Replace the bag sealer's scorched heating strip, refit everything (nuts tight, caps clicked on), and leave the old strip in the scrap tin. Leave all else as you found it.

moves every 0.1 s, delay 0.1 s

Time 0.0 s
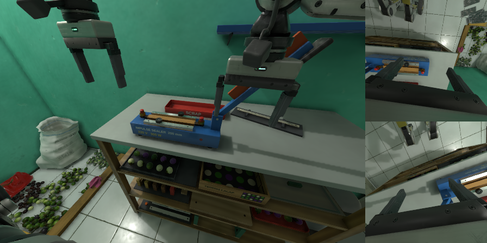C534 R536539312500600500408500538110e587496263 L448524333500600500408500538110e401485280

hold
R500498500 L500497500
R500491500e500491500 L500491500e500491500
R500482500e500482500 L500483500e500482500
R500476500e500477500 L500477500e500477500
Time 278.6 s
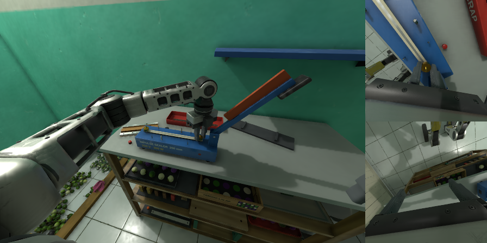C534 R584554269500600500408500538110e624513210 L518586347500600500587500549022e450541326

L500500500500518500500
L500500500500523500500
L500500500500522500500
L500500499500514500500
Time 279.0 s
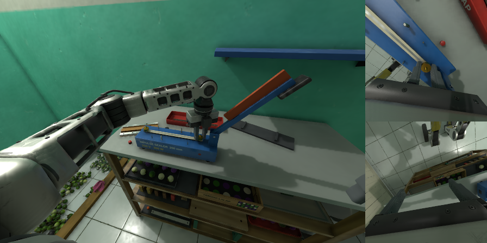C534 R584554269500600500408500538110e624513210 L518586347500600500596500528024e450541326

hold
hold
L500500500500510500500
L500500500500518500500e498496500
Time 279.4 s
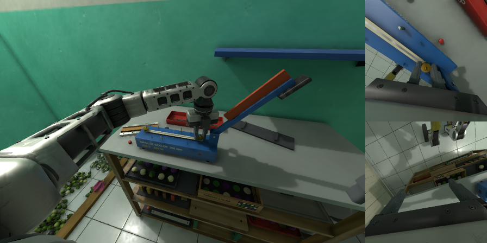C534 R584554269500600500408500538110e624513210 L518586347500600500598500519024e450541326

L500500500500522500500
L500500500500521500500
L500500500500513500500
hold
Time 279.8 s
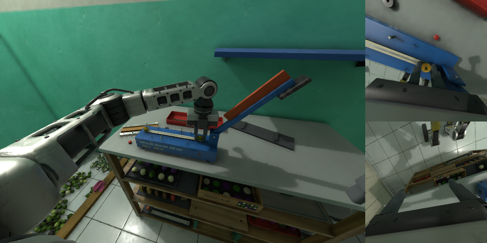C534 R584554269500600500408500538110e624513210 L518586347500600500599500490023e450540326

hold
L500500500500515500500
L500500500500530500500
L500500500500536500500
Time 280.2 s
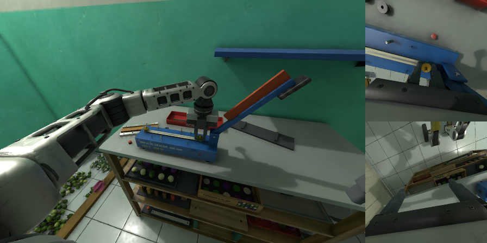C534 R584554269500600500408500538110e624513210 L518586347500600500597500474023e450540326

L500500500500497500500
hold
hold
hold
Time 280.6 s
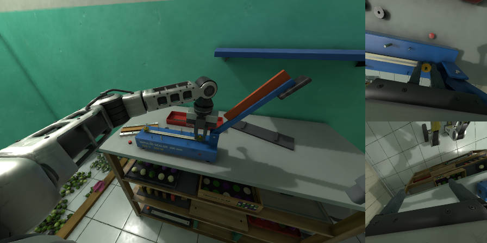C534 R584554269500600500408500538110e624513210 L518586347500600500596500471022e450541326

hold
L500500500500509500500
L500500500500518500500
L500500499500523500500
L499500499500522500500
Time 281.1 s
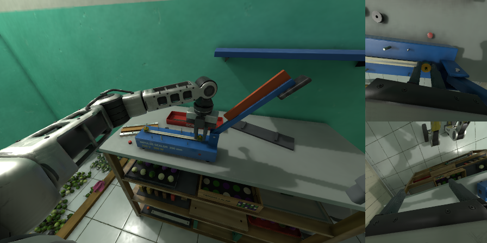C534 R584554269500600500408500538110e624513210 L519586347500600500592500461023e450541326

L500500500500514500500
hold
hold
L500500500500501500510
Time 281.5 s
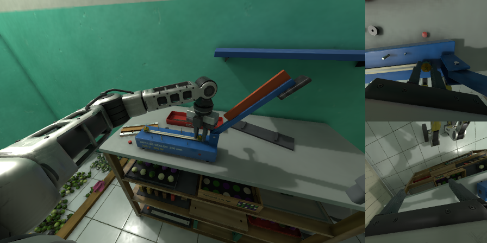C534 R584554269500600500408500538110e624513210 L518586347500600500582500443024e450541326

hold
hold
hold
L500500500500496500500
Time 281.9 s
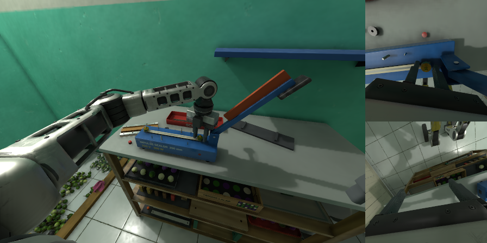C534 R584554269500600500408500538110e624513210 L518586347500600500582500443034e450541326

L500500500500478500500
L500500500500458500500e499498500
L500500500500449500500
L500500500500447500500
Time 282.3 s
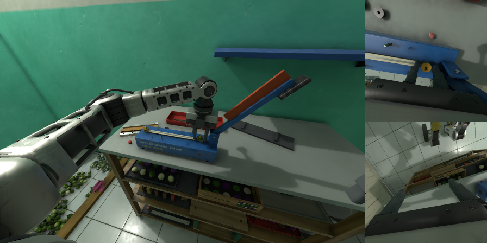C534 R584554269500600500408500538110e624513210 L518586347500600500598500480034e450541326

L500500500500447500500
L500500500500447500500
L500500500500447500500
L500500500500447500500e501501500
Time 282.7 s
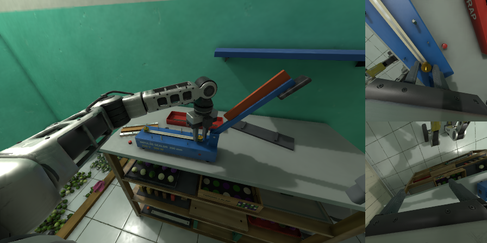C534 R584554269500600500408500538110e624513210 L518586347500600500583500555034e450542326

L500500500500447500500
L500500500500447500500
L500501500500447500500
L500500500500447500500
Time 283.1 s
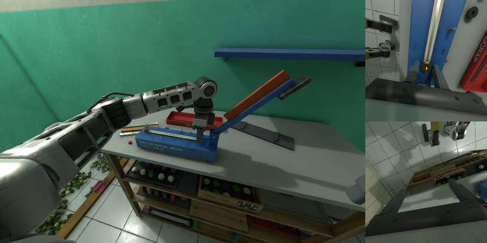C534 R584554269500600500408500538110e624513210 L518586347500600500520500598034e450543326

L500500500500447500500e501501500
L500500500500447500500
L500500500500446500500
L500500500500450500500
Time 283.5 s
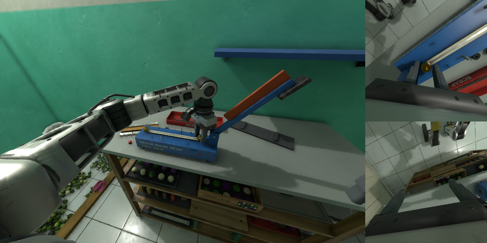C534 R584554269500600500408500538110e624513210 L518586347500600500445500584034e451544326

L500500500500469500500
L500500500500488500500
hold
hold
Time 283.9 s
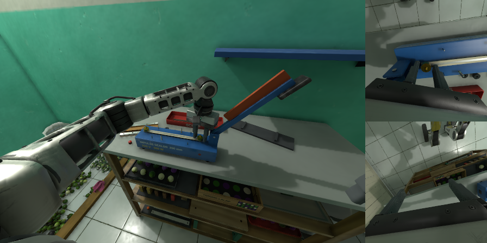C534 R584554269500600500408500538110e624513210 L518586347500600500418500557034e451546325

L500500500500501500466
hold
hold
hold
